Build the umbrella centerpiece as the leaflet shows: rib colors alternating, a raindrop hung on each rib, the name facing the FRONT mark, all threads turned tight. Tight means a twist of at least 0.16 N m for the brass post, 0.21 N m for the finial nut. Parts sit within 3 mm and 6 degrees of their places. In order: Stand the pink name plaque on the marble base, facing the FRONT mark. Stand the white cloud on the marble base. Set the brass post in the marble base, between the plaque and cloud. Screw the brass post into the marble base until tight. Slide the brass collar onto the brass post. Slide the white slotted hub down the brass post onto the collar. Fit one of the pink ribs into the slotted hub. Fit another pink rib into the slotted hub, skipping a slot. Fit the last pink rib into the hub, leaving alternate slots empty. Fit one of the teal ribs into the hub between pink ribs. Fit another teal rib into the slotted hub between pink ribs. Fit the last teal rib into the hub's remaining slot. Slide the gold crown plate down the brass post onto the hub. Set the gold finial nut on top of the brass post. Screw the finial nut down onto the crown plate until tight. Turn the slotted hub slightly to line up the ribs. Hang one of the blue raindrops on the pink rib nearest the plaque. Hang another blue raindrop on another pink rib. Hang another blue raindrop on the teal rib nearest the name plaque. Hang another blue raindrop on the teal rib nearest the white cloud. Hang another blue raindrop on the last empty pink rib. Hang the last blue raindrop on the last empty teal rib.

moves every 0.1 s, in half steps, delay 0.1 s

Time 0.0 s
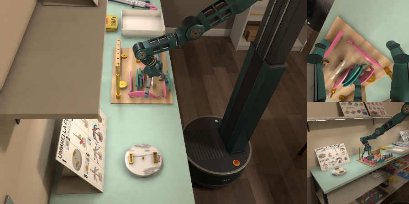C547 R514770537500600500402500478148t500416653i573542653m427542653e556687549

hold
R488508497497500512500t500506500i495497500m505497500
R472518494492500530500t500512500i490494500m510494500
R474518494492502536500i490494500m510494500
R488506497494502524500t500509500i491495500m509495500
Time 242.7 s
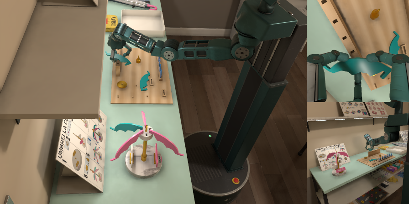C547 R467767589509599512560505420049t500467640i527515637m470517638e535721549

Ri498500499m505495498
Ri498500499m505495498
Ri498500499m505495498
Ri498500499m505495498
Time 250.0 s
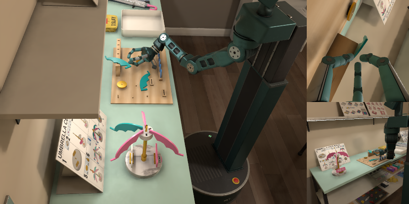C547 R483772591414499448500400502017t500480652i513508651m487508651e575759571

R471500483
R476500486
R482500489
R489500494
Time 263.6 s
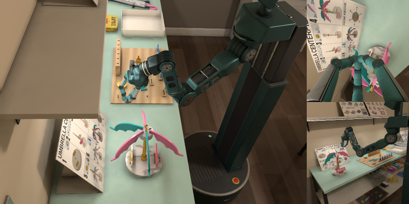C547 R484725469464592484591531473000t500492653i507504653m493504654e548735487

R479554616514524492500
R486558615514524490500t500504498i494497497
R490560614514524488500
R494562615515524484500
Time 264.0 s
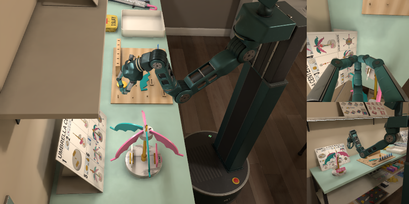C547 R481737493468595497587528460000t500492653i507504653m493504653e546743499

R498562613515524482500
R502564614514524480500
R506564613514522476500
R513564612515522474500
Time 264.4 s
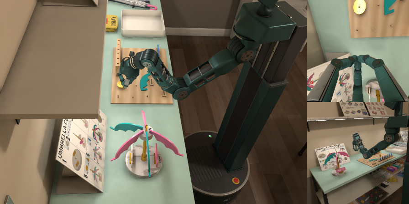C547 R481750517482598511583521448000t500492653i507504653m493504653e547748510

R519564611513522472500
R523564610513522470500
R528564608512522468500m506497497
R531564609511522461500
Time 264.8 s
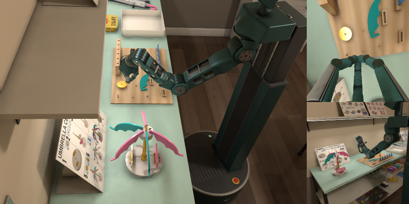C547 R485763540505598521577510437000t500492653i507504653m493504653e547751520

R536562608510522457500
R539556598508520453500
R540550584506516452500
R534534561503512460500
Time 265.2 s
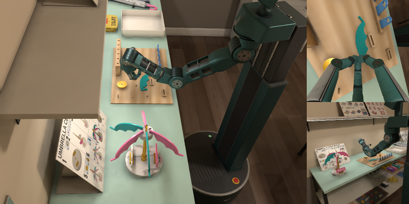C547 R494775561538589524567491427000t500492653i507504653m493504654e545749530

R524520537501506472500
R511508516500502486500
hold
Rt500503498
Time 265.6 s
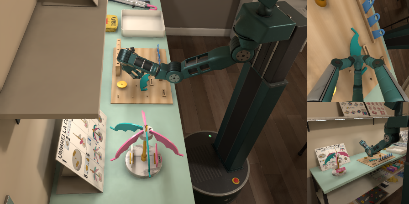C547 R499779568554581522561480424000t500492653i507504653m493504654e542744535

hold
Ri495497497
Rt500504498
hold
hold
R502500500
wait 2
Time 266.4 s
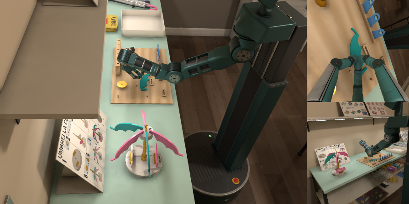C547 R499779568554581522562480424000t500492653i507504653m493504654e542744535

hold
R508512501m505497497
R515526505500500498500
R525538508
R527540511
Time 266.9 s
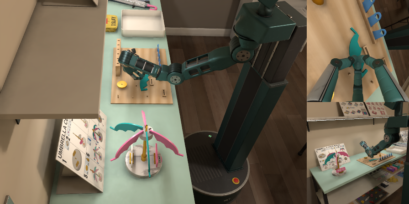C547 R501782569555581523561480424000t500492653i507504653m493504653e544746535

R523532508
R513520508
R500510514
R488506520t500508495i489494493m511494493
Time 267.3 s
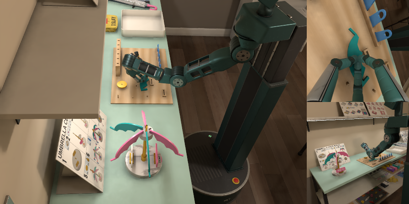C547 R505788570555581523561480424000t500492653i507504653m494504653e548751535

R481504527t500519488i476486481m524486481
R477500526t500528480i466480467m534480467
R472482511t500528480i465480467m534480467
R468460494
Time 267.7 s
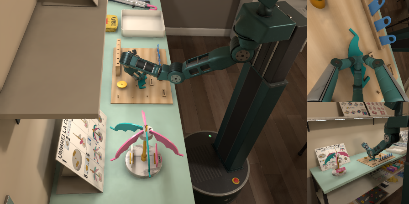C547 R501788575555580522561479424000t500494651i505503652m495503652e545747538

R470454487
R476462488
R485480493t500528481m535480467
R494492499
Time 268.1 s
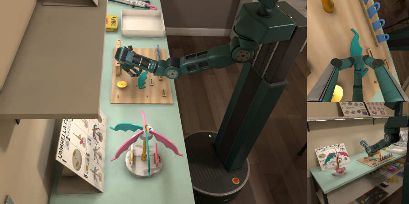C547 R495780573555581523561480424000t500494651i505503652m495503652e540739537

hold
Rt500525483i468482472m532482471
R500496500t500519487i475485479m526485479
R500486500t500513492i482490487m518490487
R500472500t500506496i490494494m510494494
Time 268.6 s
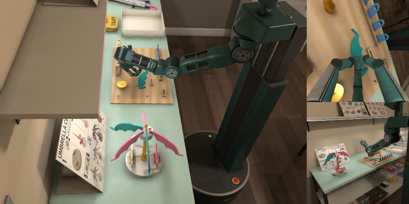C547 R495779573555581522561480424000t500494652i506503652m495503652e539738537

R500464500t500501499i497498498m503498498
R500464500
R500478500
R500492500t500502498
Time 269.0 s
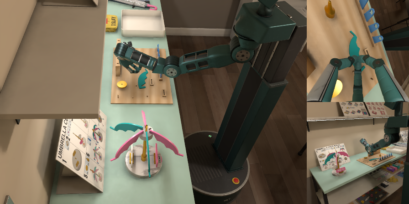C547 R495773573555581523562480424000t500492652i507504653m493504653e538737537

hold
hold
Rt500502499i497498498m503498498
Rt500494502i507504503m493504503
Rt500470508i523514507m476514507
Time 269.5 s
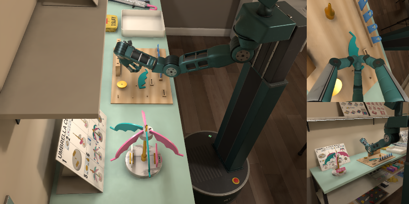C547 R495772573555581522561480424000t500491652i507504653m493504653e538736538

Rt500438505i549528506m450529506
Rt500435500i558534499m440535499
Rt500458496i547527494m454526494
Rt500477494i527516492m474515492
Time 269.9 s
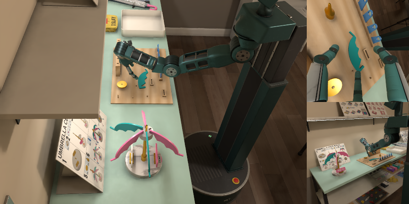C547 R495772573555581522561480424118t500429657i556532659m442533660e538736538

Rt500489496
hold
Ri501501499
Rm500500499
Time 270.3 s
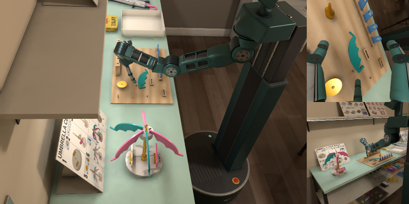C547 R495772573555581522561480424148t500414652i574543653m426543653e538736538

R500490500t500501500i499499500m501499500e500492500
R500474500t500502501e500474500
R500456500t500502500e500458500
R500448500e500452500
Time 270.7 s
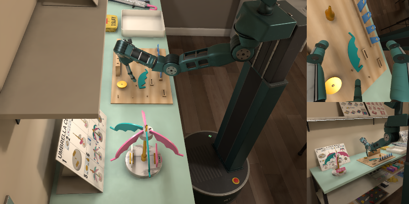C547 R495768573555581523561480424148t500415653i573542653m427542653e538734538

R502446500e498454500
R500452500e500456500
R500466500e502460500
Re502476498
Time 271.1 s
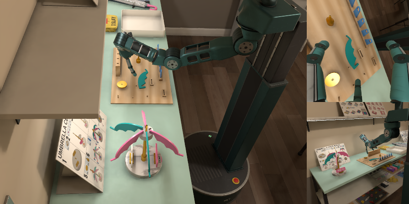C547 R495758573555581523561480424148t500415652i573542653m427542653e538725538

hold
hold
hold
hold
